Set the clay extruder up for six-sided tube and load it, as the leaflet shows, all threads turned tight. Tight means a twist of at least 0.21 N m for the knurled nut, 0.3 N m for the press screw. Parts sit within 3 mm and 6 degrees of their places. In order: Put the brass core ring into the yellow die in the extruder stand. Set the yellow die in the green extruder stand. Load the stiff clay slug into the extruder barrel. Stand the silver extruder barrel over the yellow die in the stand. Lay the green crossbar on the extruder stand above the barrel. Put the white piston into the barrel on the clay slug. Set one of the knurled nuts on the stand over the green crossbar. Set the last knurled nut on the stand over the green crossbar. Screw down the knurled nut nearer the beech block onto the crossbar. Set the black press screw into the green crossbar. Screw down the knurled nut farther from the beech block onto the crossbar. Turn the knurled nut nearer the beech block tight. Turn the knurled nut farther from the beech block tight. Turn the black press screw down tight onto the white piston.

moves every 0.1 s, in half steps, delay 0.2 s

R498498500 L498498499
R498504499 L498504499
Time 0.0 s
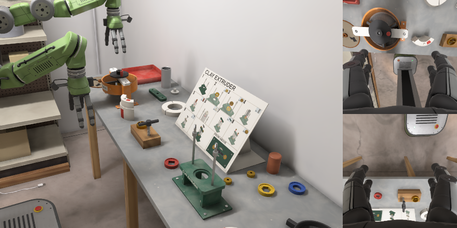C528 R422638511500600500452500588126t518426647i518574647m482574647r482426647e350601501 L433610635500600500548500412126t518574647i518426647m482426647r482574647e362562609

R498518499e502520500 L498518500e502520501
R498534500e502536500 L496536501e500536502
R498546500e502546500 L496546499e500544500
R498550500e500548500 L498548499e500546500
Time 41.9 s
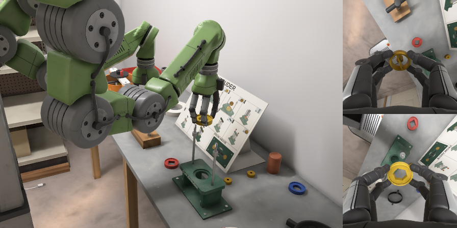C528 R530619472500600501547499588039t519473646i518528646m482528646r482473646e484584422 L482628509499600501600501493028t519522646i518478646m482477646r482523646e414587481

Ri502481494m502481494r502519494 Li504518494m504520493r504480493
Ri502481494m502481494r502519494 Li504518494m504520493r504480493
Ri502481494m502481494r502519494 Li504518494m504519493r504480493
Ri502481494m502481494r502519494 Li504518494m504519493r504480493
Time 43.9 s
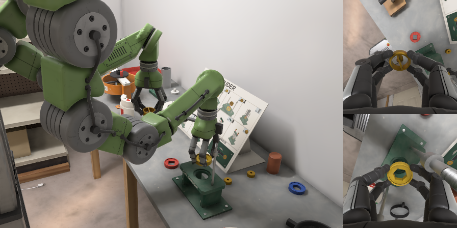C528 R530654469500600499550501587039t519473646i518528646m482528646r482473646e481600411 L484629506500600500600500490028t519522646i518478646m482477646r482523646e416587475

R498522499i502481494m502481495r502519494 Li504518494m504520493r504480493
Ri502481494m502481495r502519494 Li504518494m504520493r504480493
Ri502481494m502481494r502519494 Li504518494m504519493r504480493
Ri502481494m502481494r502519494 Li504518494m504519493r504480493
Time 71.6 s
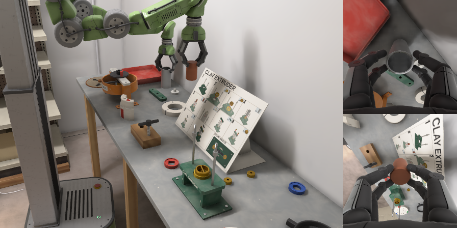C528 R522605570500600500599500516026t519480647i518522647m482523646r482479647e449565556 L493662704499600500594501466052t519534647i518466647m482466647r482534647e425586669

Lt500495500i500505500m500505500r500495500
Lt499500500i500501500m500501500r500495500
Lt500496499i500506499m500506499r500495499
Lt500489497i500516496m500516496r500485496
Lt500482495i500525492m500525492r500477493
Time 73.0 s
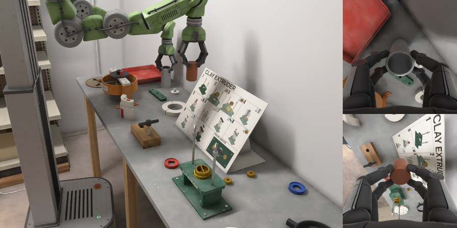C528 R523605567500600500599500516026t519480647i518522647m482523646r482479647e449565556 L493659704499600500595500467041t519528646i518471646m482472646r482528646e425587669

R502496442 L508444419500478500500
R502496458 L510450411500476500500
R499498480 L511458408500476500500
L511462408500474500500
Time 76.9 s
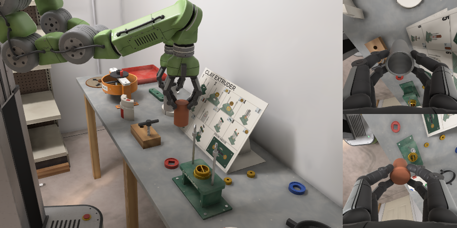C528 R511605472500600501600500503026t519480647i518522647m482523646r482479647e437564480 L501633571500600500600500504041t519528646i518471646m482472646r482528646e426586579

B512475491
B517464487
B521455484
B524449482
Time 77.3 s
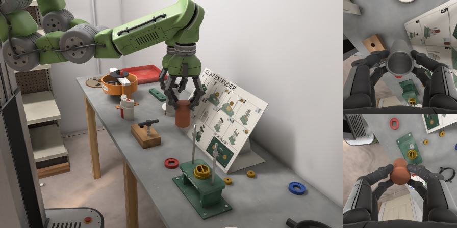C528 R513604468500600499600500501026t519480647i518522647m482523646r482479647e439564473 L505634568500600498600500502041t519528646i518471646m482472646r482528646e430585572

B525446481
B525446481
B525448481
B522453483
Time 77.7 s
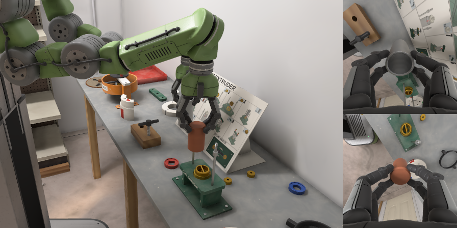C528 R522606435500600500600500496026t519480647i518522647m482523646r482479647e448564448 L520634535499600500600501497041t519528646i518471646m482472646r482528646e444585548

Li501525492m501524492r501476492 B519461486
Li501525492m501524492r501476492 B515469489
Li501525492m501524492r501476492 B510479492
Li501525492m501524492r501476492 B504490496
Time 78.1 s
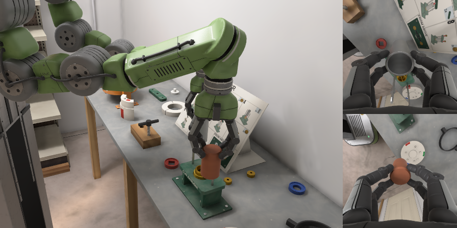C528 R529605408500600500600500491026t519480647i518522647m482523646r482479647e455564425 L531634508499600500600501492041t519528646i518471646m482472646r482528646e456586524

Li501525492m501524492r501476492
Li501525492m501524492r501476492
Li501525492m501524492r501476492
Li501525492m501524492r501476492
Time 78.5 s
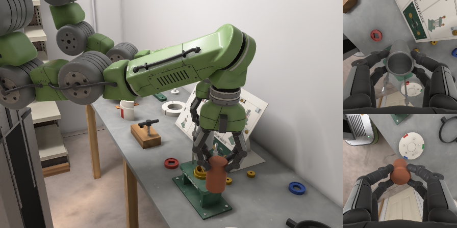C528 R530605400500600500599500489026t519480647i518522647m482523646r482479647e456564418 L534634500499600500599501490041t519528646i518471646m482472646r482528646e459586517

Li501525492m501524492r501476492
Li501525492m501524492r501476492
Li501525492m501524492r501476492
Li501525492m501524492r501476492
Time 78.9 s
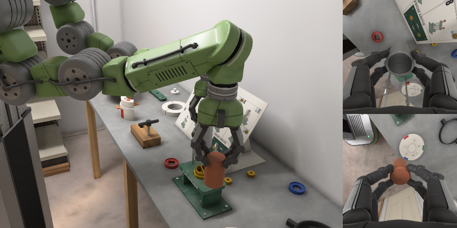C528 R529605402500600500599500489026t519480647i518522647m482523646r482479647e457564418 L534634501499600500600501490041t519528646i518471646m482472646r482528646e459585517

Li501525492m501524492r501476492
L495494505i501525492m501524492r501476492
L497478495i501525492m501524492r501476492
L499458482i501525492m501524492r501476492
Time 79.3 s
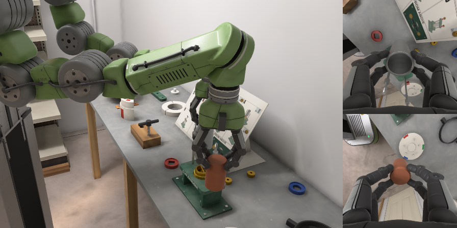C528 R530605400500600500599500489026t519480647i518522647m482523646r482479647e457564418 L534634500499600500599501490041t519528646i518471646m482472646r482528646e459586517

L510446458i501525492m501524492r501476492
L519446437i502525492m502524493r502476492
L525456421i502525492m502524493r502476492
L526470415i502525492m502524492r502476492
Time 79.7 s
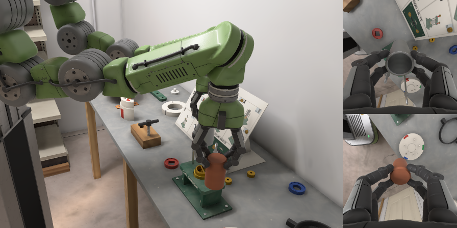C528 R530605401500600500599500489026t519480647i518522647m482523646r482479647e457564418 L535627496500600500600500490041t519528646i518471646m482472646r482528646e462581515

L504488420i502525492m502524492r502476492
L478506431i502525492m502524492r502476492
L456530449i502525492m502524492r502476492
L446550466i502525492m502524492r502476492
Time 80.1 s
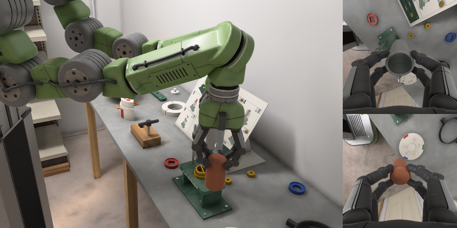C528 R530605401500600500599500489026t519480647i518522647m482523646r482479647e457564418 L539621478499600500599501490041t519528646i518471646m482472646r482528646e469574505

L459556484i502525492m502524492r502476492
L480548495i502525492m502524492r502476492
L494528500i502525492m502524492r502476492
Li502525492m502524492r502476492
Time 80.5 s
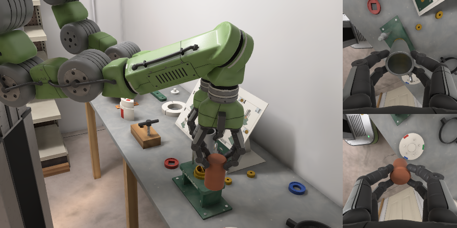C528 R529605401500600500599500489026t519480647i518522647m482523646r482479647e457564418 L530630469500600500600500490041t519528646i518471646m482472646r482528646e462582503

L499498502i502525492m502524492r502476492
Li502525492m502524492r502476492
Li502525492m502524492r502476492
Li502525492m502524492r502476491
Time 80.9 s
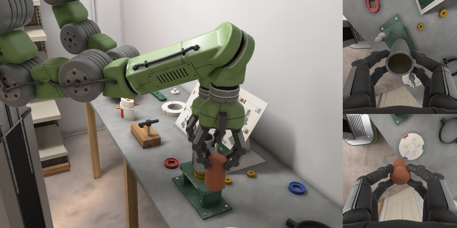C528 R530605401500600500599500489026t519480647i518522647m482523646r482479647e457564418 L530635469499600500600501490041t519528646i518471646m482472646r482528646e461584503

Li502525492m502524492r502476491
L497496505i502525492m502524492r502476492
Li502525492m502524492r502476492
Li502525492m502524492r502476492
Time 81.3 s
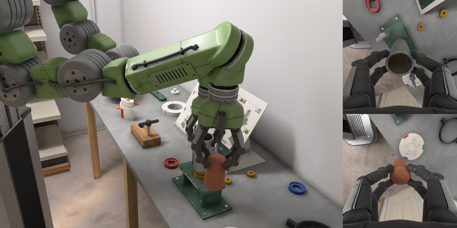C528 R529605401500600500599500489026t519480647i518522647m482523646r482479647e457564418 L530634469500600500600500490041t519528646i518471646m482472646r482528646e461584503

Li502525492m502524492r502476492
L497496503i502525492m502524492r502476492
Li502525492m502524492r502476492
L498496500i502525492m502524492r502476492
L498498499i502525492m502524492r502476492
L498502499i502525492m502524492r502476492
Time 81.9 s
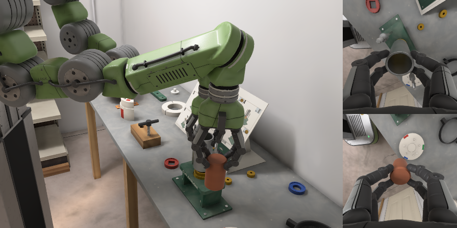C528 R530605401500600500599500489026t519480647i518522647m482523646r482479647e457564418 L530634469499600500600500490041t519528646i518471646m482472646r482528646e461584503

L498506499i502525492m502524492r502476492
L498510500i502525492m502524492r502476492
L497514503i502525492m502524492r502476492
L497514503i502525492m502524492r502476492
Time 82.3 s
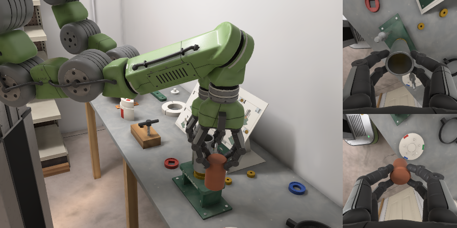C528 R530605401500600500599500489026t519480647i518522647m482523646r482479647e457564418 L530635468499600500599501490041t519528646i518471646m482472646r482528646e461584503

L497510503i502525492m502524492r502476492
Li502525492m502524492r502476492
Li502525492m502524492r502476492
Li502525492m502524492r502476492
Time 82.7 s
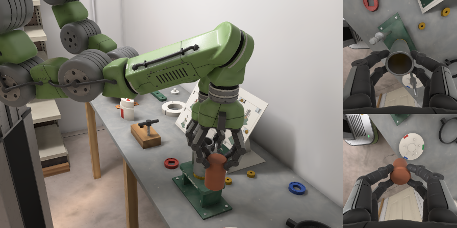C528 R530605401500600500599500489026t519480647i518522647m482523646r482479647e457564418 L530639468499600500599501490041t519528646i518471646m482472646r482528646e461585503

Li502525492m502524492r502476492
Li502525492m502524492r502476492
Li502525492m502524492r502476492
L499500502i502525492m502524492r502476492
Li502525492m502524492r502476492
Li502525492m502524492r502476492
Li502525492m502524492r502476492
Li502525492m502524492r502476492
Lt499486496i502522494m502521494r502479494
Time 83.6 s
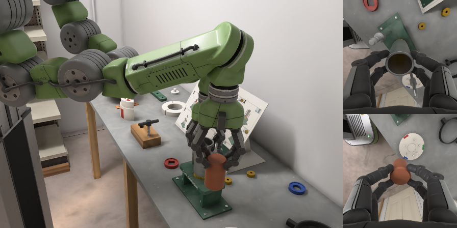C528 R530605401500600500599500489026t519480647i518522647m482523646r482479647e457564418 L530639468500600500600500490043t519529646i518470646m482471646r482529646e461585503

Lt500494499i501509498m501509498r501491498
Lt500501500i500499500m500499500r500501500
Lt500501500
Lt500502500i500499500m500499500r500501500
Lt500502500i500498500m500498500r500502500
Lt500504500i500496500m500496500r500504500
Lt500505500i500495500m500495500r500505500
Lt500503500i500497500
Lm500498500
R497496505
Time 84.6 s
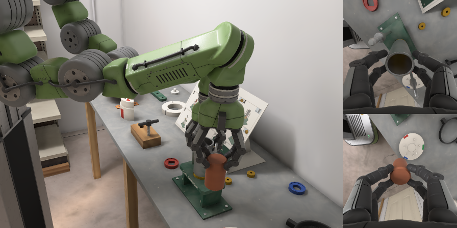C528 R530605401500600500599500489026t519480647i518522647m482523646r482479647e457564418 L530639469499600500600501490052t519534646i518466646m482466646r482533646e461585503

R498494523 L497482503
R498490548 L496464501
R496486573e497488528 L485454500t499500500e505492497
R496484590 L467454498
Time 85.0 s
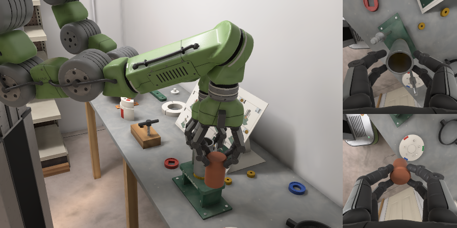C528 R530605404500600500599500489026t519480647i518522647m482523646r482479647e457564419 L530637468500600500600500490055t519535646i518465646m482465646r482536646e461585503

R496484598i501487496m501486495r501513495 L440464501
R497486602 L417478505
R497490602 L406490520
R497494600 L409498538
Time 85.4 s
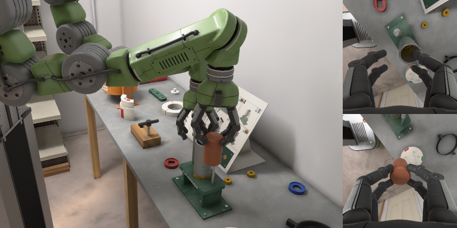C528 R530602423500600500599500489026t519480647i518522647m482523646r482479646e456562426 L521628468500600500600500490055t518535646i518465646m482465646r482536646e457585504

R497498600 L416504553
R499502601 L424508565
R499508599 L432510571
R498518598 L435512575
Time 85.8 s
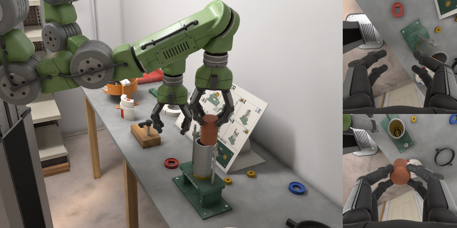C528 R530602445500600499599500489026t519480647i518522647m482523646r482478646e457563435 L502628477501600499600499490055t518535646i518465646m482465646r482536646e440590511

R497534585 L436514572
R497548569 L436514566
R496552542 L443514552
R498548515 L456510536
